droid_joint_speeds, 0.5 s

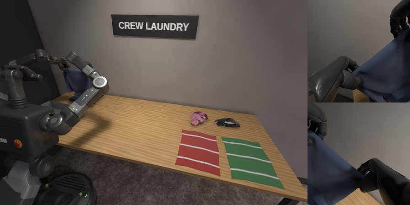R joints 129 25 -75 88 -110 88 -125, 592 -59 343, 27 3 -96, 96 12 27, 4, tips 17 42 122, 22 62 126, 3 60 125, -13 57 121, -27 56 109. L joints 140 37 -91 93 81 -76 52, 590 136 342, 27 -3 -96, -96 11 -27, 2, tips 17 -44 121, 21 -62 126, 4 -60 125, -13 -56 122, -28 -57 109. Torso joints 155. Base. Camera -425 -855 733, 85 17 -50, 21 -98 2

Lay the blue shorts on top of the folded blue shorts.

[0.00, 0.01, 0.00, 0.00, 0.00, 0.00, 0.00, 1.00, 0.000, 0.000, 0.000, 0.000, 0.000, 0.000, 0.000, 0.000, 0.000, 0.000, 0.000, 0.000, 0.000, 0.000, 0.000, 0.00, -0.01, 0.00, 0.00, 0.00, 0.00, 0.00, 1.00, 0.000, 0.000, 0.000, 0.000, 0.000, 0.000, 0.000, 0.000, 0.000, 0.000, 0.000, 0.000, 0.000, 0.000, 0.000, 0.000, 0.050, 0.097, 0.000]
